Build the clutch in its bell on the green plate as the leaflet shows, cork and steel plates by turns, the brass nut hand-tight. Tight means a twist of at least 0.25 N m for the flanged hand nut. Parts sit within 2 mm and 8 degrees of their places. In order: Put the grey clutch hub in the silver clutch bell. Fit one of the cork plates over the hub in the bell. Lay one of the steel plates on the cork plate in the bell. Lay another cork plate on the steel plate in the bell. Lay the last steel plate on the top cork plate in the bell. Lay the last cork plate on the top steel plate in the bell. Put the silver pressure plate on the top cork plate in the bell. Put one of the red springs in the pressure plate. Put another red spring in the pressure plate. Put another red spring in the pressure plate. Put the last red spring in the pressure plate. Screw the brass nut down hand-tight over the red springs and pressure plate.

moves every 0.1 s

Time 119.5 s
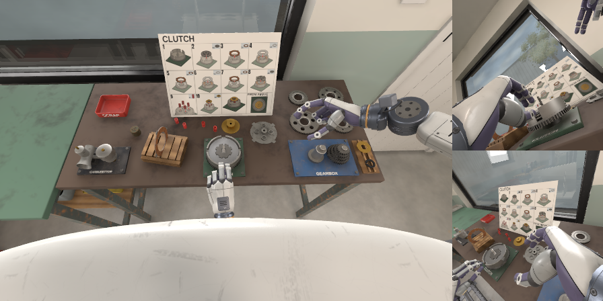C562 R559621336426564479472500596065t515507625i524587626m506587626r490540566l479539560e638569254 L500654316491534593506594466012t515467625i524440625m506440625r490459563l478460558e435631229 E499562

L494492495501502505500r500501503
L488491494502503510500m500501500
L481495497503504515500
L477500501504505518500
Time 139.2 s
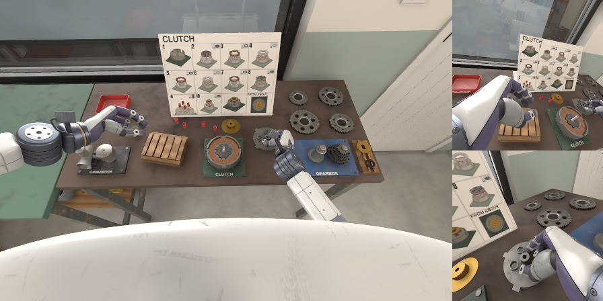C562 R542667355453571553575500567012t516526624i516563626m506544574r490540566l479539560e583628238 L440621334576564508511500401012t515466624i523439626m506440625r490460566l478461560e361550252 E499562

Rt500508498i501491497m500500499r500500499l500500499
Rt501516496i503485494m500500497r500500497l500500497
Rt501518495i503484493l501500497
Rt500510498i501491497m500500497r500500497l501501497
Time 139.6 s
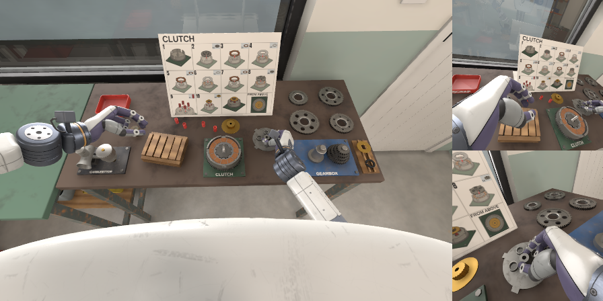C562 R542667354453571553575500567007t516529624i516559625m506544572r490540563l479539557e583628238 L440621334576564508511500401012t515466624i523439626m506440625r490460566l478461560e361550252 E499562

Rt500512497i501489496m500500497r500500497l501501497
Rt499510498i501491497m500500497r500500497
Rt499508498i501493498m500500497r500500497l500500498
Rm500500497r500501497l500500498
Rm500500497l500501498
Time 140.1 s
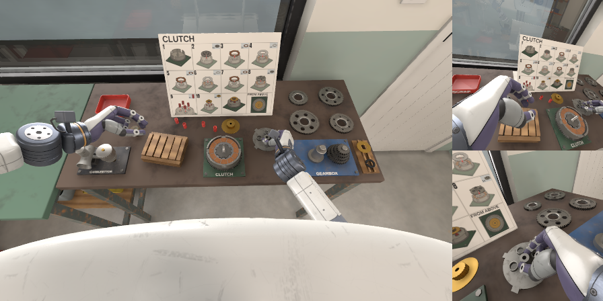C562 R542667354453571553575500567008t516529624i516560625m507544567r490540559l479540553e583628238 L440621334576564508511500401012t515466624i523439626m506440625r490460566l478461560e361550252 E499562

R500498500m500500497r500501498l500501498
R500488500
R498476499500499500500t500507498m500500497r499501499l500501499
R489464496500493500500e518493506
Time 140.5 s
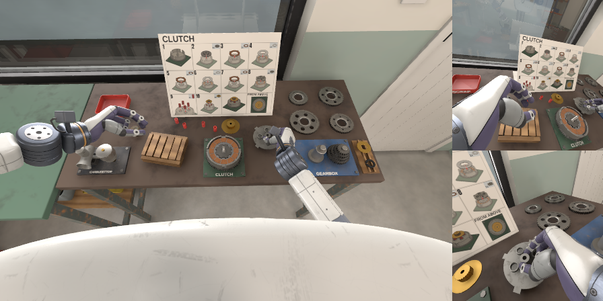C562 R542663354453571552574500567008t514529624i516560625m507544564r490541557l478541551e584628238 L440621334576564508511500401012t515466624i523439626m506440625r490460566l478461560e361550251 E499562

R479459492500487500500e525490510
R472462488500482500500t502510497i502490496m500501499r500501499e527489513
R468469487500480500500t502512497i502488496e525489515
R466476486500479500500t502514496i502486495r500501499e523489517
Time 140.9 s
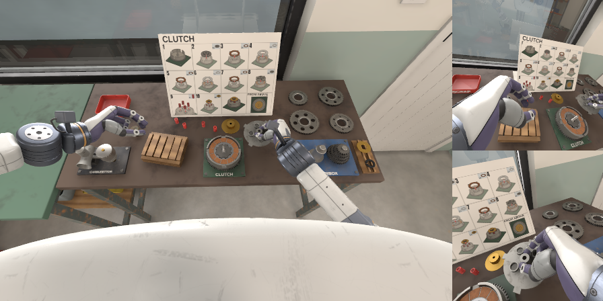C562 R531649350444571541559500581008t515529624i516560625m507545562r490542556l478542551e593624243 L440622334576564508511500401012t515466624i523439626m506440625r490460566l478461560e361550252 E499562

R466481487500479501500t503516495i503485494
R466486486500479501500t503518494i503483493
R466489486500479500500t503519494i503482493
R466491487500479500500
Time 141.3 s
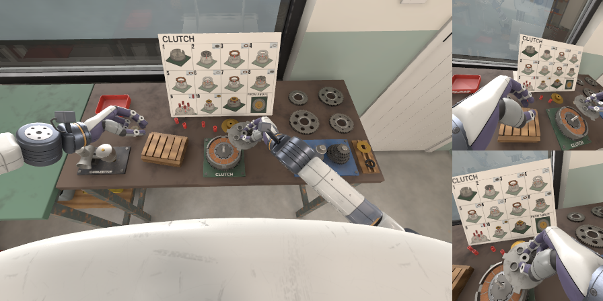C562 R516642343433571522530499595007t515530624i516559625m507545562r490543556l478542551e599620250 L440622334576564508511500401012t515466624i523439626m506440625r490460566l478461560e361550252 E499562

R467492487500479500500
R466492487500479500500
R468495488499480500500e506488529
R476503491499485500500e503492521
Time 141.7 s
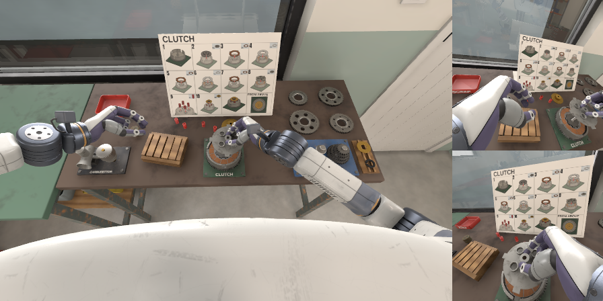C562 R503640337430572502503500600007t515530624i516559625m507545562r490543556l478542551e602617260 L440622334576564508511500401012t515466624i523439626m506440625r490460566l478461560e361550252 E499562

R487511495500491500500e500497510
R494511497e499500502
hold
hold
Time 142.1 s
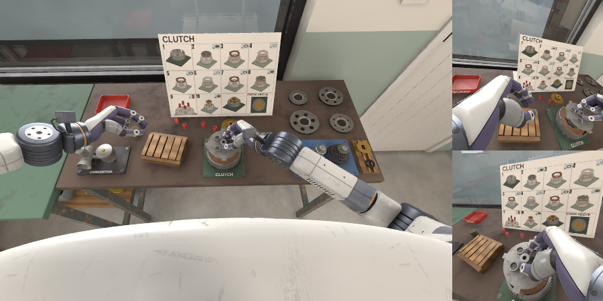C562 R500644336430572499498500600007t515530624i516559625m507545562r490543556l478542551e602616263 L440622334576564508511500401012t515466624i523439626m506440625r490460566l478461560e361550252 E499562

hold
R501502501498501501500
R501504500497501501500
R500506500
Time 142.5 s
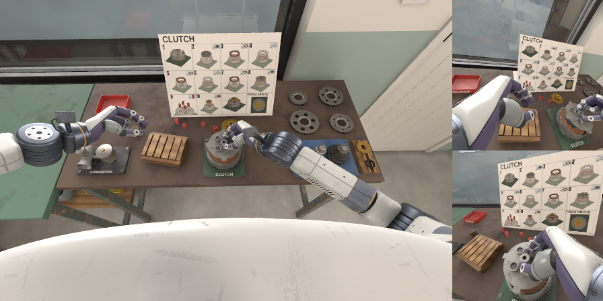C562 R500644336430571498499502600007t515530624i516559625m507545562r490543556l478542551e602616263 L440622334576564508511500401012t515466624i523439626m506440625r490460566l478461560e361550252 E499562

R500506500499501500500
R500509500
R500513500
R500516499
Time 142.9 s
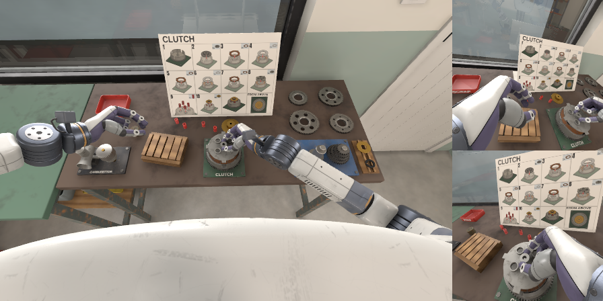C562 R500649336429571498500503600007t515530624i516559625m507545562r490543556l478542551e601617262 L440622334576564508511500401012t515466624i523439626m506440625r490460566l478461560e361550252 E499562

R500515499
R500509500
hold
Rt504520493
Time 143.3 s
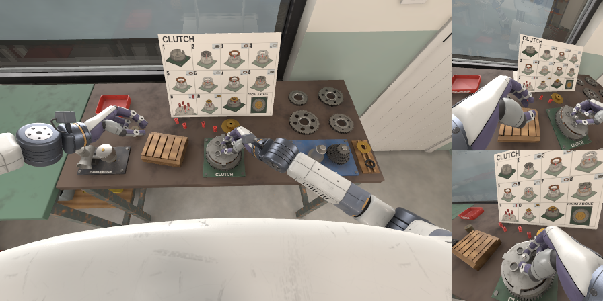C562 R500652336429571498500503600007t515530624i516559625m507545562r490543556l478542551e600618261 L440622334576564508511500401012t515466624i523439626m506440625r490460566l478461560e361550252 E499562

hold
hold
R501502500501499500500
R501504500
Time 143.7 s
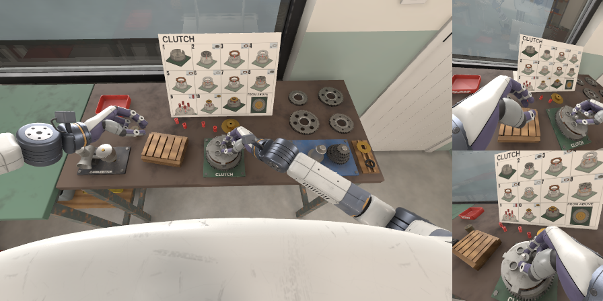C562 R500652336429571498499502600007t517530624i516560625m507545562r490543556l478542551e600618261 L440622334576564508511500401012t515466624i523439626m506440625r490460566l478461560e361550252 E499562

R500506500
R500506500
Rt502519494
hold
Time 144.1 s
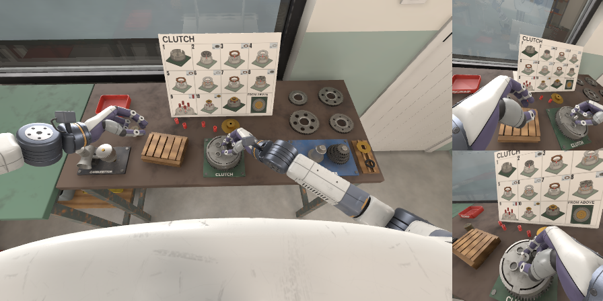C562 R500654336430571498499502600007t516530624i516560625m507545562r490543556l478542551e600618261 L440622334576564508511500401012t515466624i523439626m506440625r490460566l478461560e361550252 E499562

hold
Rt502514495i502486495
R500500499t501505499i501495499
Rt500499500i500501500
R500500500t500497500i500503500
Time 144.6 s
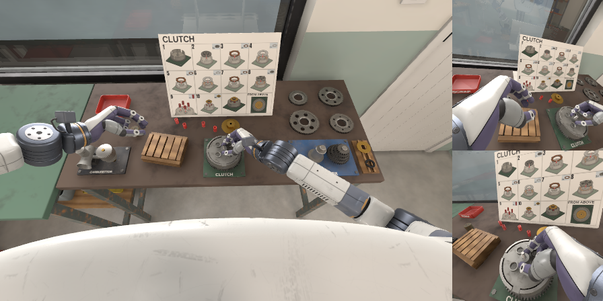C562 R500654336430571498499502600008t516529624i516561625m507545562r490543556l478542551e600618260 L440622334576564508511500401012t515466624i523439626m506440625r490460566l478461560e361550252 E499562

Rt501496500i500505500
Rt500495500i499508500m500499505r500500503l501498502
Rt499497500i499506500m500499506r500499504l501497503
Rm500500506r500498507l500498505
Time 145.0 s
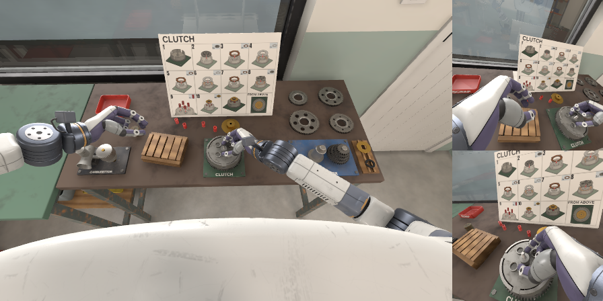C562 R500654336429571498499502600017t516524624i515568625m507544566r490542559l479540553e600618260 L440622334576564508511500401012t515466624i523439626m506440625r490460566l478461560e361550252 E499562

Rm499501504r500499504
Rm499501504r500501503l500500502
Rm500500502r500500502l501500502
Rm500500502r500500502
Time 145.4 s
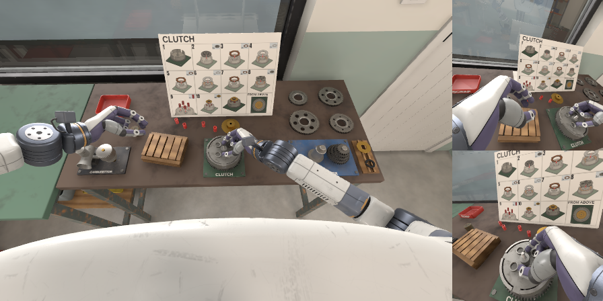C562 R500654336429571498499502600018t515524624i515569625m506544572r490541564l479539558e600618260 L440622334576564508511500401012t515466624i523439626m506440625r490460566l478461560e361550252 E499562

Rm500500502l500500502
Rt500501501r500499501l500500502
R500494500t500499500i500502500m500500502r500499501
R500483500i500503500r500499501
R495475509t500498500i500502500m500499501
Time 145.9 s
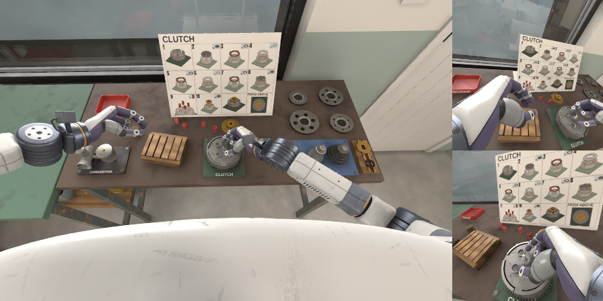C562 R500650336430571498499502600020t515523624i515572625m506544574r490540566l479539559e600618261 L440622334576564508511500401012t515466624i523439626m506440625r490460566l478461560e361550252 E499562

R486476523501500500500
R477484538i500499500
R472495546e470498542
R471504550500499500500
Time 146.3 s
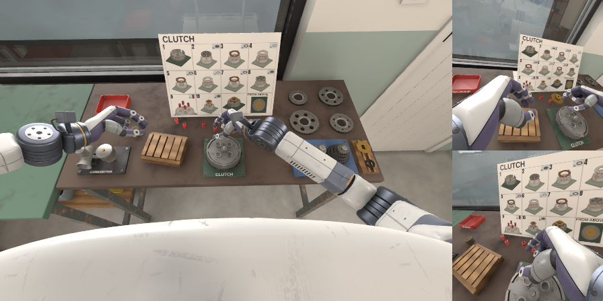C562 R491645351429571498499501600020t515522624i515571625m506543574r490540566l479539560e592617273 L440622334576564508511500401012t515466624i523439626m506440625r490460566l478461560e361550252 E499562

R471511549
R474520545501500500500
R477529539
R483533529
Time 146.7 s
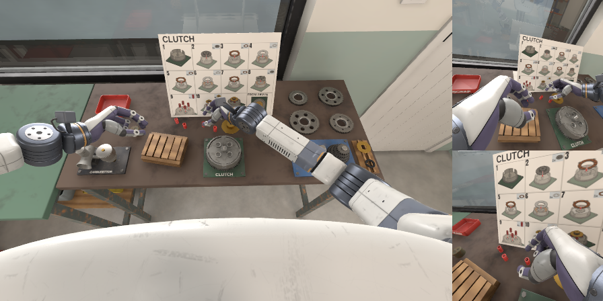C562 R481654368429571498498500600020t515522624i515571625m506543574r490540566l479539560e578615286 L440622334576564508511500401012t515466624i523439626m506440625r490460566l478461560e361550252 E499562

R490532517
R497525506
hold
hold
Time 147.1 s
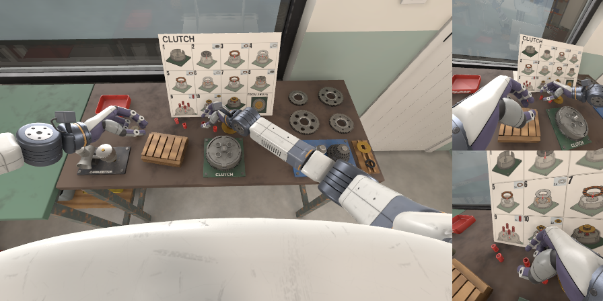C562 R480662371429571498498500600020t515522624i515571625m506543574r490540566l479539560e572615289 L440622334576564508511500401012t515466624i523439626m506440625r490460566l478461560e361550252 E499562

hold
R500501500
R500502501t500505500i500496500
R500506501
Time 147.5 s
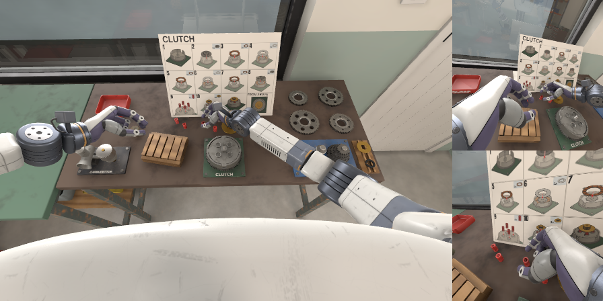C562 R480662371429571499498500600017t515524624i515569625m506543574r490540566l479539560e572615289 L440622334576564508511500401012t515466624i523439626m506440625r490460566l478461560e361550252 E499562

R500510500t500505500i500496500
R500512500t500501500
R500510500t500505499i500495499
R499506500t500502500i500497500
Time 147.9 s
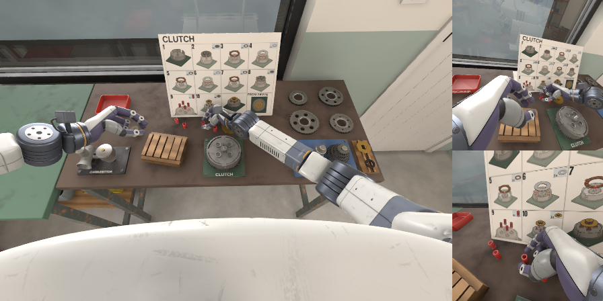C562 R480666371429571499498500600012t515528624i515566625m506543574r490540566l479539560e570616289 L440622334576564508511500401012t515466624i523439626m506440625r490460566l478461560e361550252 E499562

Rt501507499i501494499m500500499r500500499l500500499
Rt500499500i500501500m500500501r500500501l501500500
Rt500507498i500493498m500500499r500500499l500500499
Rt499498500i499502500m500500501r500500501l500500501
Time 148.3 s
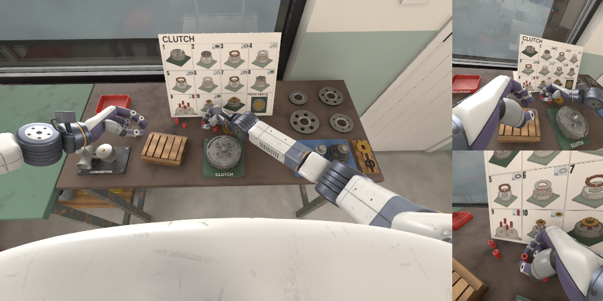C562 R480667371429571499498500600004t515533623i516561624m506543573r490540565l479539559e570616289 L440622334576564508511500401012t515466624i523439626m506440625r490460566l478461560e361550252 E499562

Rt500503500i500497500m500500499r500500499l500500499
Rt500498501i500502501m500500501r500500501l501500500
Rt500503500i500497500m500500499r500500499l501501499
Rt500502501i500498501m500500501r500500501l500500501
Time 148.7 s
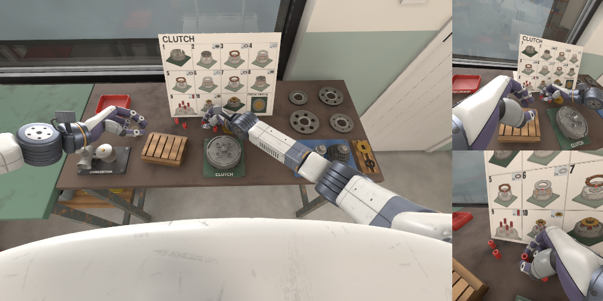C562 R480667371429571499498500600004t515533624i516561625m506543573r490540565l479539559e570616289 L440622334576564508511500401012t515466624i523439626m506440625r490460566l478461560e361550252 E499562

Rt500503501i500497501
Rt500499500i500500499
Rt501504498i501496498m500500498r500500498l500500499
Rt501506498i501495498m500500497r500500497l501500497
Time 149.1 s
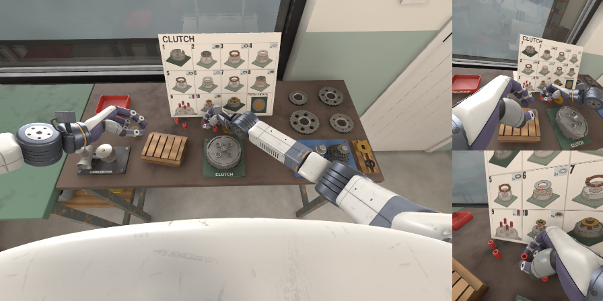C562 R480667371429571499498500600002t515534624i516560625m506543573r490540565l478539559e570616289 L440622334576564508511500401012t515466624i523439626m506440625r490460566l478461560e361550252 E499562

Rm500500497r500500497
Rt500505499m500500497r500500497l501501497
Ri501494499m500500497r500500497
Rt500505499m500500497r500500497l500500498
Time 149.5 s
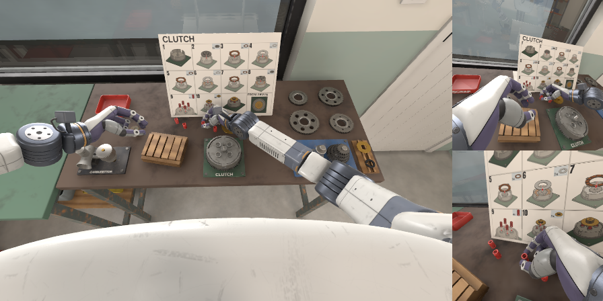C562 R480667371429571499498500600002t515535624i516559625m507543569r490540561l479540555e570616289 L440622334576564508511500401012t515466624i523439626m506440625r490460566l478461560e361550252 E499562

Rt500506498m500500497r500500497l500500498
R500498500
R500488500t501507498i501494498m500500497r500501498l500501498
R501478497
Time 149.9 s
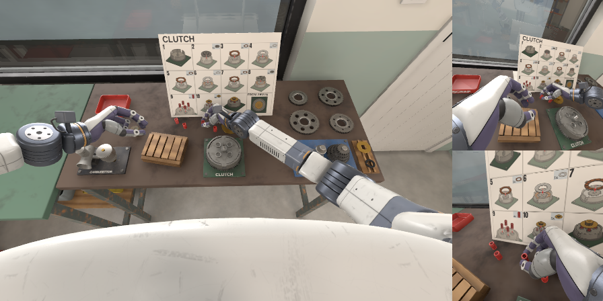C562 R480664371429571499498500600001t515535624i516559625m507544566r490540559l479540553e571616289 L440622334576564508511500401012t515466624i523439626m506440625r490460566l478461560e361550252 E499562

R507471486500503500500
R514469472500506500500m500501499r499501499l500501499e521514471
R520472460500509500500e523518459
R523474455500510500500
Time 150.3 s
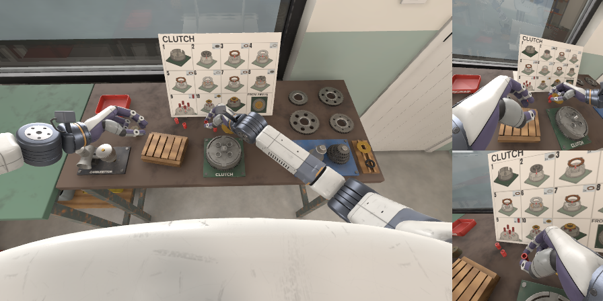C562 R485652360430571505507500600002t515535624i516559625m507544565r490541557l478541552e578620279 L440622334576564508511500401012t515466624i523439626m506440625r490460566l478461560e361550252 E499562

R524477453500511500500
R522479455500511500500
R519488460500510500500
R515498468500508500500
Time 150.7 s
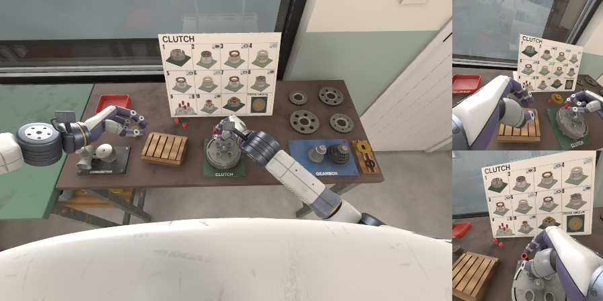C562 R494645344431571515521500598002t515535624i516559625m507544565r490541557l478541552e583626259 L440622334576564508511500401012t515466624i523439626m506440625r490460566l478461560e361550252 E499562

R509510481
R503516492e503501489
R500513499
R500506501
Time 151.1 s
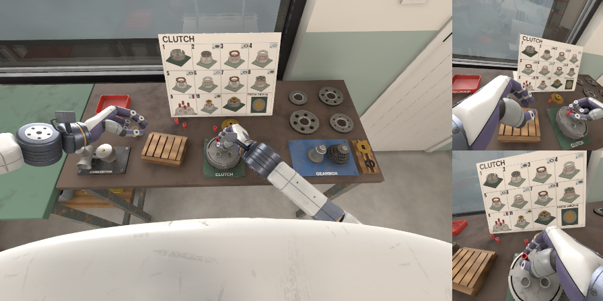C562 R495650340432571517524500597002t515535624i516559625m507544565r490541557l478541552e584627252 L440622334576564508511500401012t515466624i523439626m506440625r490460566l478461560e361550251 E499562

hold
hold
hold
R500501499
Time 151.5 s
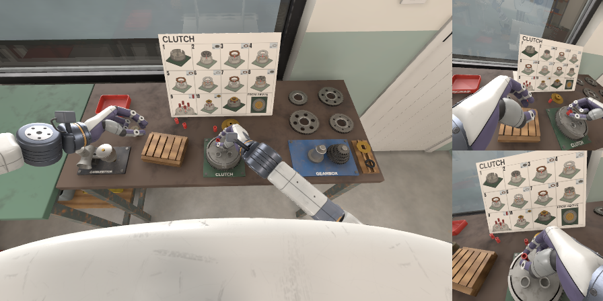C562 R495650341432571517523500597002t515535624i516559625m507544565r490541557l478541552e584627253 L440622334576564508511500401012t515466624i523439626m506440625r490460566l478461560e361550252 E499562

R499503498499501501500t502506499i500493498r500501500
R499504498
R500505499
R500505500
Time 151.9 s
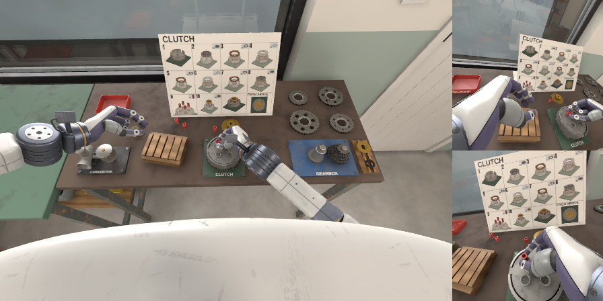C562 R495652340431571517524501597002t516535624i516559625m507544565r490542557l478541552e584627252 L440622334576564508511500401012t515466624i523439626m506440625r490460566l478461560e361550252 E499562

R500505500
hold
hold
hold
Rt501505499i501495499
